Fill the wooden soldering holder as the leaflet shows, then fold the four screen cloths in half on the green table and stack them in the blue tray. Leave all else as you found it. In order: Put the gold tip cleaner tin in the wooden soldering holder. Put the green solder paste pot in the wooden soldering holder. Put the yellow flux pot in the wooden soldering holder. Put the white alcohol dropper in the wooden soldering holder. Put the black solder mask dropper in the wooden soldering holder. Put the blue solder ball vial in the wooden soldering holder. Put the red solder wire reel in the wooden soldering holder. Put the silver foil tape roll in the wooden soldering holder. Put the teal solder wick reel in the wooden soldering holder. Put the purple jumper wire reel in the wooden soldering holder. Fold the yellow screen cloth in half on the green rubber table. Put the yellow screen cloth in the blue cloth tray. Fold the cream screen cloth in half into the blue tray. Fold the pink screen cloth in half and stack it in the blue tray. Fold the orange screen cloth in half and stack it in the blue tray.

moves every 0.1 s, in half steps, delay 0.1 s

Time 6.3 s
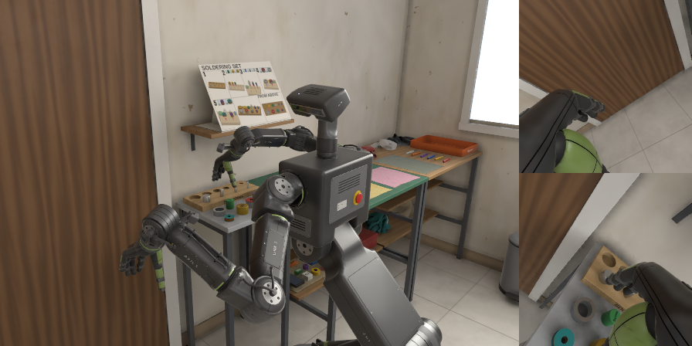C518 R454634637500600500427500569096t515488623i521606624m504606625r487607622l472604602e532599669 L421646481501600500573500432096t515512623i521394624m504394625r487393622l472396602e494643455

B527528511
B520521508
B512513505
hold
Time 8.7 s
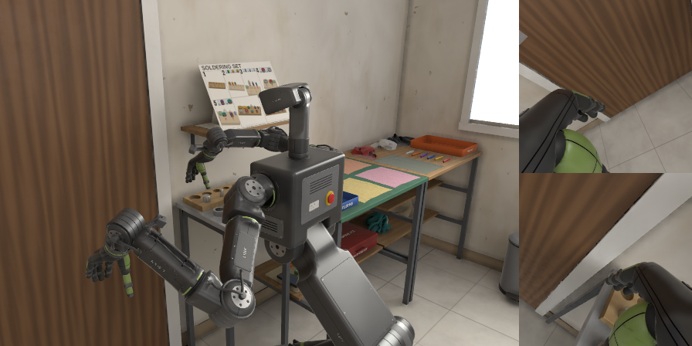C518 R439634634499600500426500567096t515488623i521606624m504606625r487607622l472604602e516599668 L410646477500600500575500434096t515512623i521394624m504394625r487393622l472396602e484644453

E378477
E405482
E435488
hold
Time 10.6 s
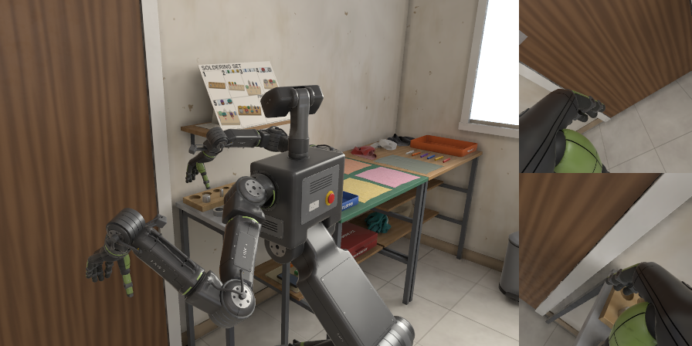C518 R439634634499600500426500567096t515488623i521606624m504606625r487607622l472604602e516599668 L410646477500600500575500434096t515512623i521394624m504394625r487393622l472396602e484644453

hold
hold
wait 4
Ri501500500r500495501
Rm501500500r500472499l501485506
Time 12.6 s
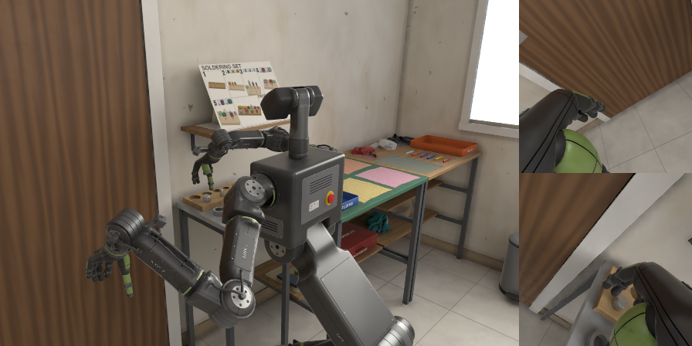C518 R447637639498600502435497576080t515499624i524594626m506594625r490540566l479539560e522599672 L410646477500600500575500434096t515512623i521394624m504394625r487393622l472396602e484643453

R562520533504526502500t500505500i500498500m500496500e539460516
R562520533504526502500t500499500i500499500m500499500e538462513
R563520534504526502500t500498500e538456509
R563520534504528500500e535468510
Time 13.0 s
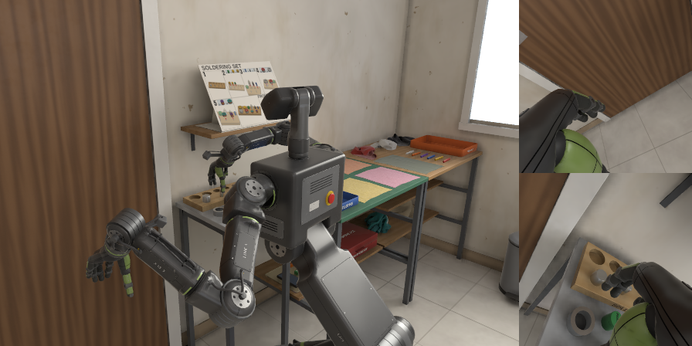C518 R461641646497600505451494587075t515502625i524593626m506592625r490540566l479539560e531591676 L410646477500600500575500434096t515512623i521394624m504394625r487393622l472396602e484643453

R562520533504528500500e532474508
R558522532504526502500e526470501
R554524532504524502500e526470501
R545526526502518501500e523492507
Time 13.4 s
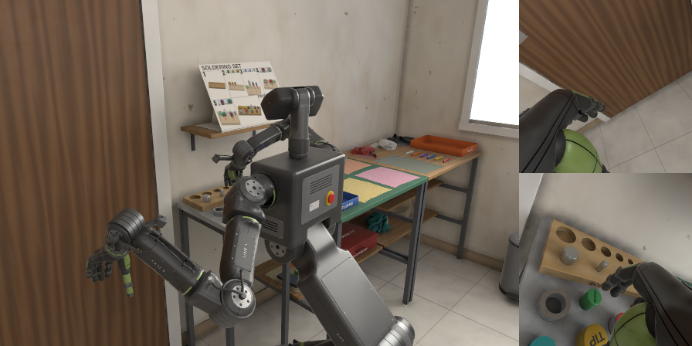C518 R473646653497600509469490595077t515501625i523593626m506593625r490540566l479539560e538585677 L410646477500600500575500433096t515512623i521394624m504394625r487393622l472396602e484644453

R536528521501510498500
R527534517501504498500
R518534513
R512528508
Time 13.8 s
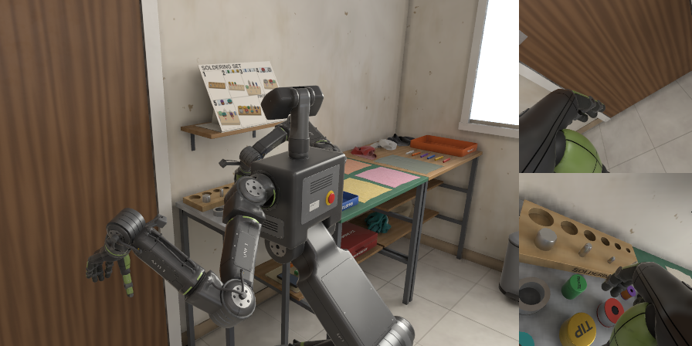C518 R481653657498599510476490597077t515501625i523593626m506593625r490540566l479539560e542588679 L410646477500600500575500434096t515512623i521394624m504394625r487393622l472396602e484643453

R508518506
hold
hold
hold
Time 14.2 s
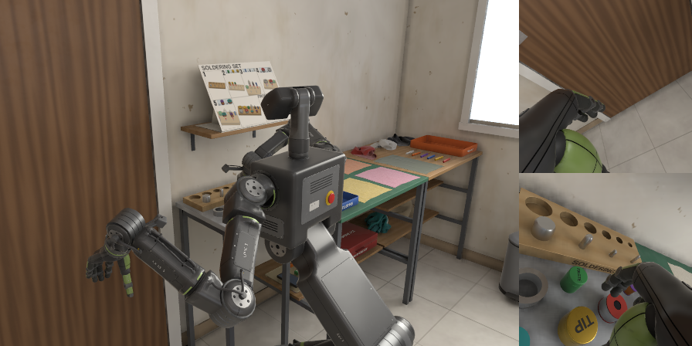C518 R482656658498599510476490596077t515501625i523593626m506593625r490540566l479539560e542589680 L410646477500600500575500434096t515512623i521394624m504394625r487393622l472396602e484643453

hold
hold
R501500503
R500498504
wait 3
R501510503
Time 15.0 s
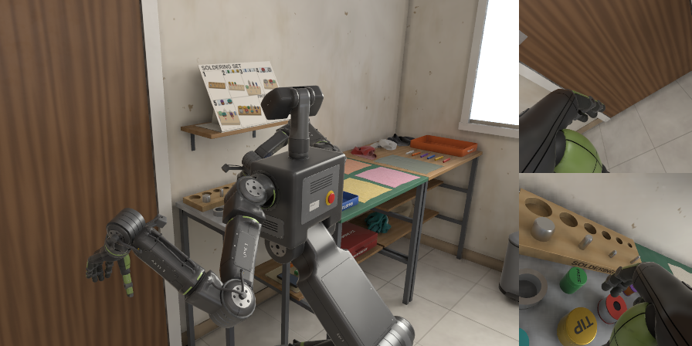C518 R482656658498599510476490596077t515501625i523593626m506593625r490540566l479539560e543589680 L410646477500600500575500434096t515512623i521394624m504394625r487393622l472396602e484643453

R501522503
R501532503
R501538503499502502500
R499542502
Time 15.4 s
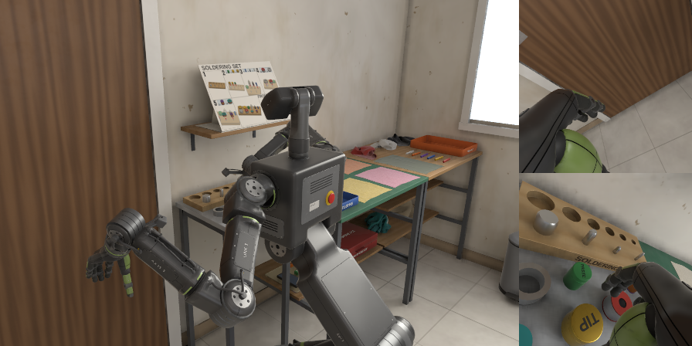C518 R482662659497599510477490597077t515501625i523593626m506593625r490540566l479539560e541593680 L410646477500600500575500434096t515512623i521394624m504394625r487393622l472396602e484643453

R499542502
R501532503
R501522503
hold
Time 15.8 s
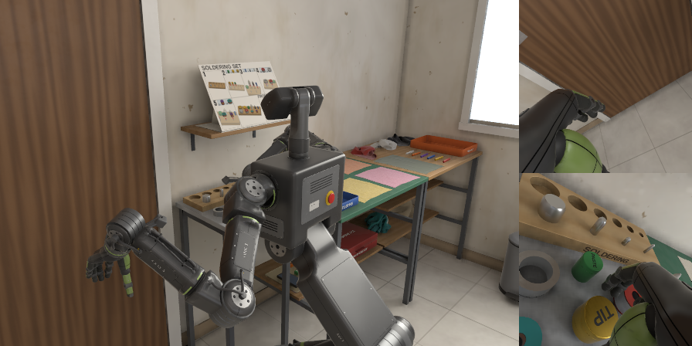C518 R482670659497599510477490597077t515500625i523593626m506593625r490540566l479539560e540597680 L410646477500600500575500434096t515512623i521394624m504394625r487393622l472396602e484643453

hold
hold
R499496502t500503500i500496500m501495500
R497494501501500498500
Rt500503500i500496500m500495500
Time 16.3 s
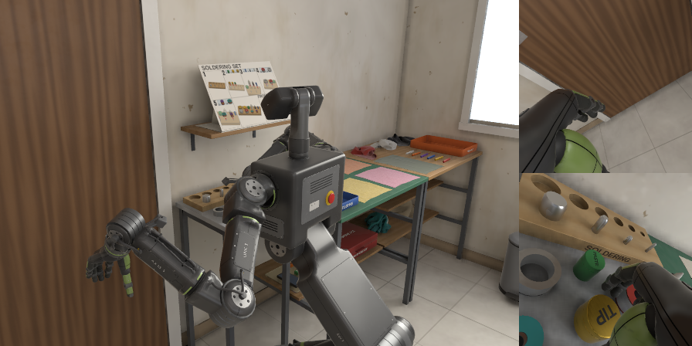C518 R481670659498599510477489597072t515503625i523590626m507589625r490540566l479539560e539597680 L410646477500600500575500434096t515512623i521394624m504394625r487393622l472396602e484643453

Rt500503500i500496500m500495500
Ri500496500m500495500
Rt500503500i500496500m500495500
Rt500503500i500496500m500495500
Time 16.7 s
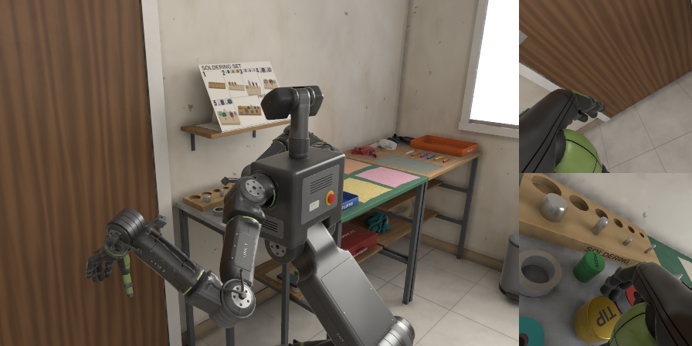C518 R481669659498599510477489597065t515505625i523586626m507584625r490540566l479539560e539597680 L410646477500600500575500434096t515512623i521394624m504394625r487393622l472396602e484643453

Rt500503500i500496500m500495500
Rt500503500i500496500m500495500
Rt500503500i500495500m500495500
Rt500503500i500495500m500495500
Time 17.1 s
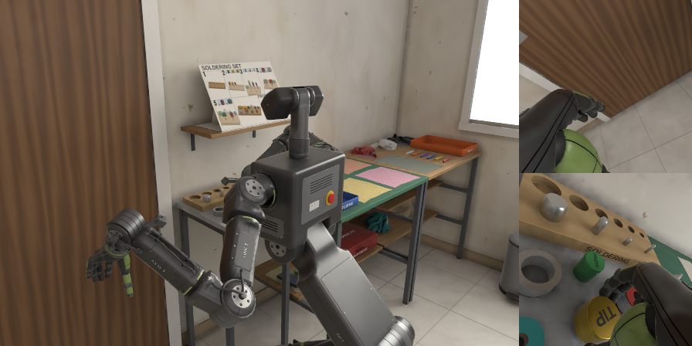C518 R481669659498599510477489597055t515509625i523581626m506577625r490540566l479539560e539597680 L410646477500600500575500434096t515512623i521394624m504394625r487393622l472396602e484643453

Rt500504500i500495500m500495500
Rt500504500i500495500m500495500
Rt500499500i500494500m500499500
Ri500494500
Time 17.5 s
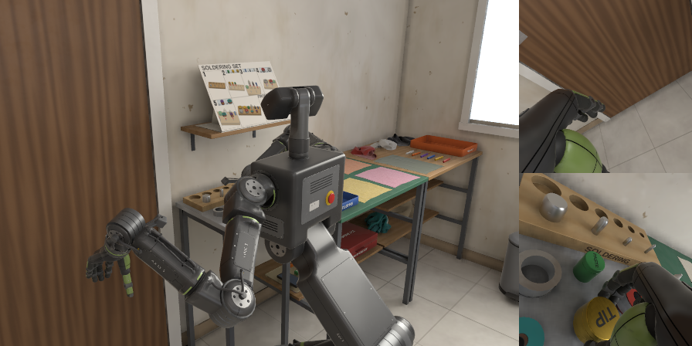C518 R481669659498599510477489597048t515511625i523574626m506573626r490540566l479539560e539597680 L410646477500600500575500434096t515512623i521394624m504394625r487393622l472396602e484643453

Rt500504499i500499499m500497499
Rt501512499i500498499m500495498r500500498l500500498
Rt501517498i500496499m500493498r500500497
R501498503t501516498i499494499r500500497l501500497
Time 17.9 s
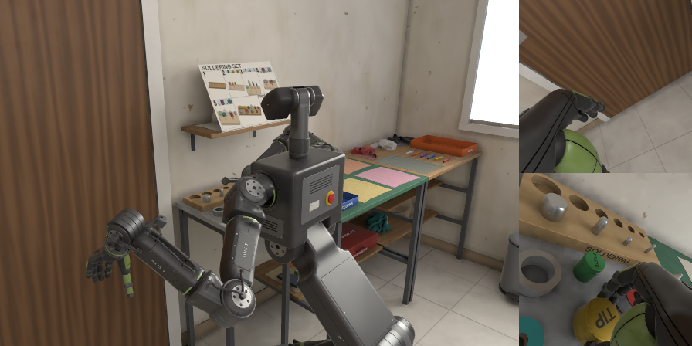C518 R481669659498599510477489597046t515511624i524573625m506572625r490540565l479539559e539597680 L410646477500600500575500434096t515512623i521394624m504394625r487393622l472396602e484643453

R501490503t500516498i499492499m500491498r500500497
R501480503r500500497l501501497
R499472502r500500497
R499466502r500500497l500500498
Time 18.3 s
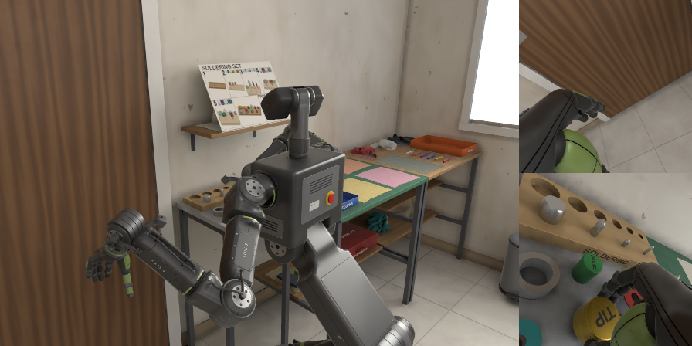C518 R481666659498599510477489597045t515512624i524573625m507572625r490540560l479540555e540595680 L410646477500600500575500434096t515512623i521394624m504394625r487393622l472396602e484643453

R495462502t501516498r500501497l500500498
R489464506
R471466511505498503500r500501498l500501498
R453470515512498503500
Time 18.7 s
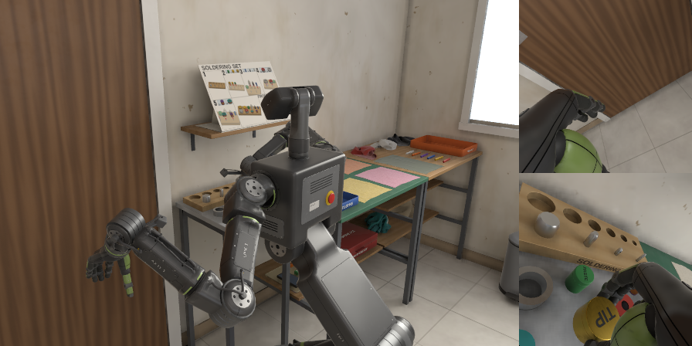C518 R479659660498599511477489597045t515512624i524573625m507572625r490541558l479540553e540591679 L410646477500600500575500434096t515512623i521394624m504394625r487393622l472396602e484643453

R445474518515500505500
R441480518515500505500r499501499l500501499
R441482518514500504500
R441484521514500504500
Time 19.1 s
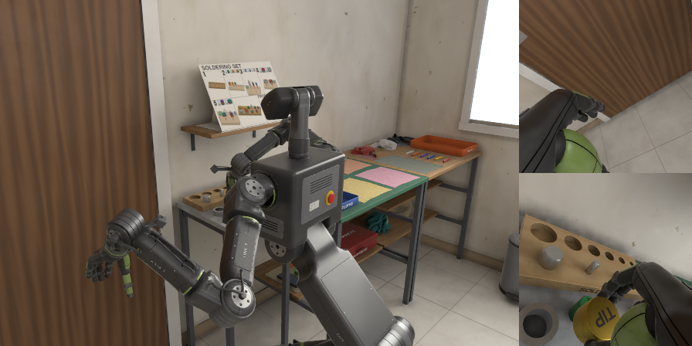C518 R465653664494597523477477594045t515512624i524573625m507572625r490542556l478542551e531589675 L410646477500600500575500434096t515512623i521394624m504394625r487393622l472396602e484643453

R443486522514500504500
R445488523512500503500
R450492523508500502500
R453496524
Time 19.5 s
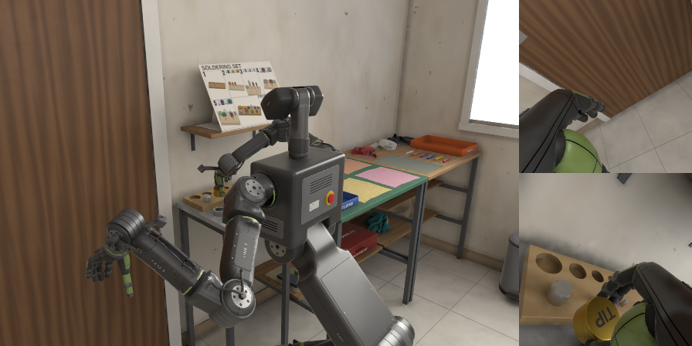C518 R453651669493595531478469592045t515512624i524573625m507572625r490542556l478542551e523589671 L410646477500600500575500434096t515512623i521394624m504394625r487393622l472396602e484643453

R455498525
R457498526503500504500
R457498526
R459498525504500502500
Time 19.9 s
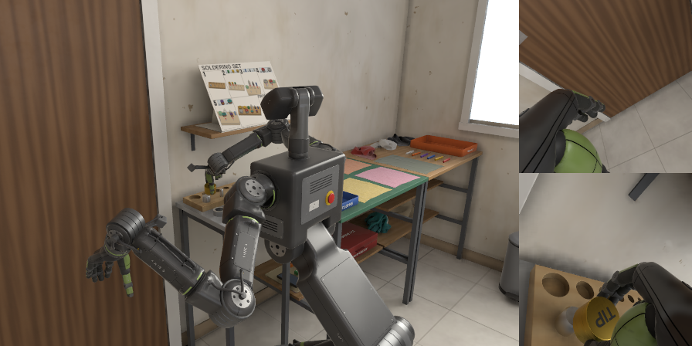C518 R444651673492594532478467592045t515512624i524573625m507572625r490542556l478542551e518590668 L410646477500600500575500434096t515512623i521394624m504394625r487393622l472396602e484643453

R466498521
R475500515
hold
hold
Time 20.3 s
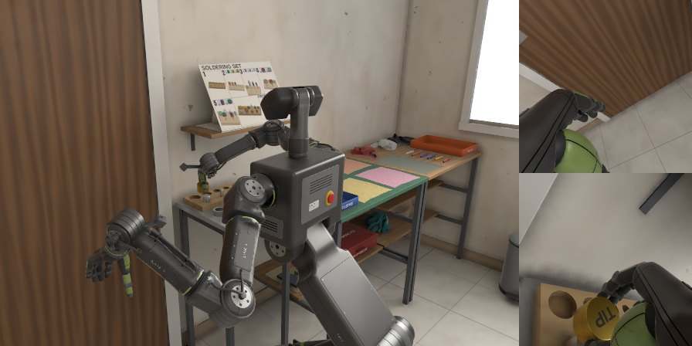C518 R437651677492594533478466591045t515512624i524573625m507572625r490542556l478542551e515591666 L410646477500600500575500434096t515512623i521394624m504394625r487393622l472396602e484643453

hold
hold
Rt502516498m499491497r500501500
hold
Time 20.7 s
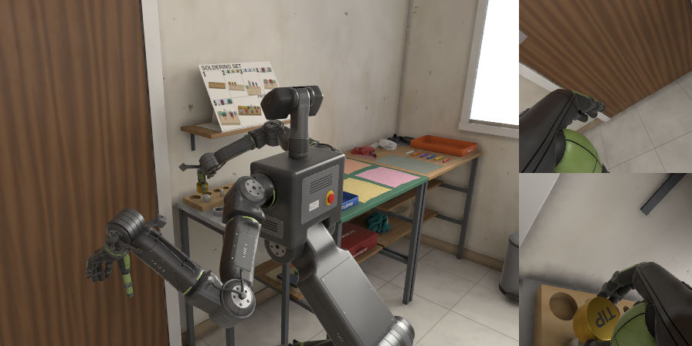C518 R437651677492594533478466591045t515512624i524573625m507572625r490542556l478542551e515591666 L410646477500600500575500434096t515512623i521394624m504394625r487393622l472396602e484643453

hold
R502498501
R502498501500498500500e503526508
Re507548514
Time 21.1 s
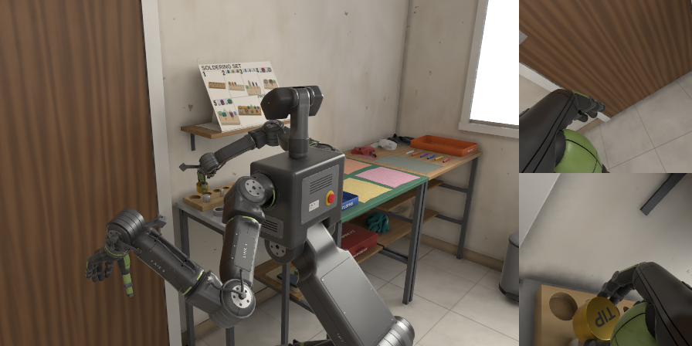C518 R437651677492594533477466591045t516512624i524573625m506571625r490543556l478542551e516593667 L410646477500600500575500434096t515512623i521394624m504394625r487393622l472396602e484644453

R502500501e508560515
Re503554508
Re504550506
Re502538501
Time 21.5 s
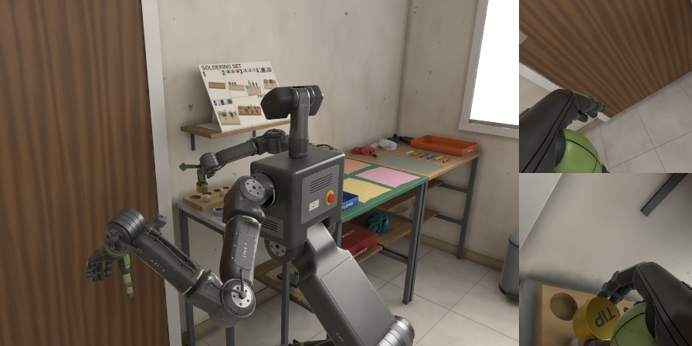C518 R437651677492594533477466591045t516512624i524573625m506571625r490543556l478542551e518605670 L410646477500600500575500434096t515512623i521394624m504394625r487393622l472396602e484644453

hold
Rt500516499
hold
hold
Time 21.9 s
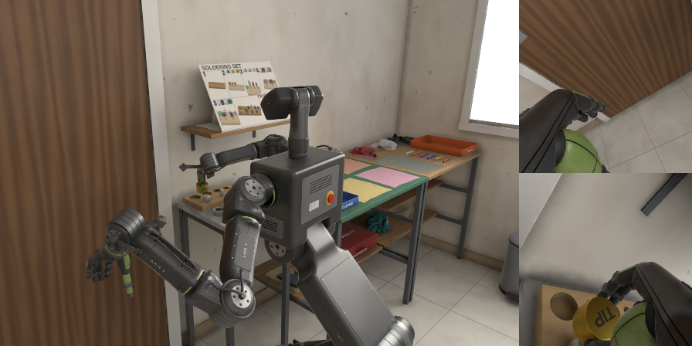C518 R437651677492594533477466591045t516512624i524573625m506571625r490543556l478542551e518607670 L410646477500600500575500434096t515512623i521394624m504394625r487393622l472396602e484643453

R493498510
R484500519e490488493 Le500500500
R477502527e485480489
R469504532
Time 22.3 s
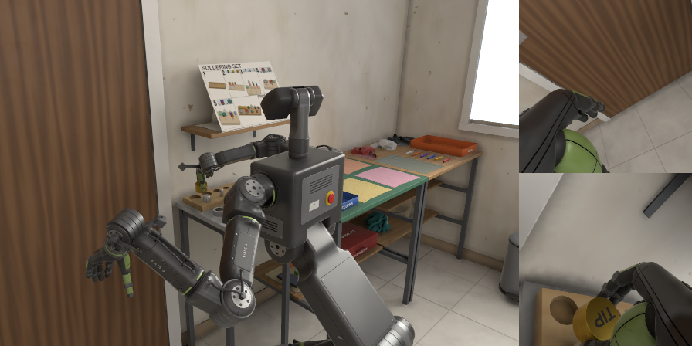C518 R435651680492594533477466591045t516512625i524573625m506571625r490543556l478542551e516605669 L410646477500600500575500434096t515512623i521394624m504394625r487393622l472396602e484644453

R471510533494502499500
R476516528488502497500t499517498
R482522525484500497500
R484524519479500497500
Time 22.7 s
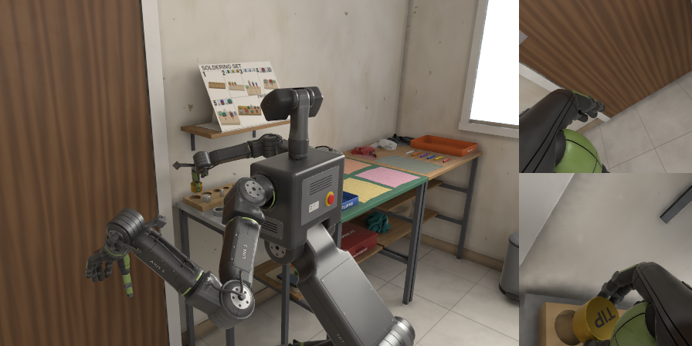C518 R429654686494596527478472593045t515512625i524573625m506571625r490543556l478542551e513607666 L410646477500600500575500434096t515512623i521394624m504394625r487393622l472396602e483644453

R491524515479500497500
R494522513484500497500
R497516507488500497500
R498512504490500498500
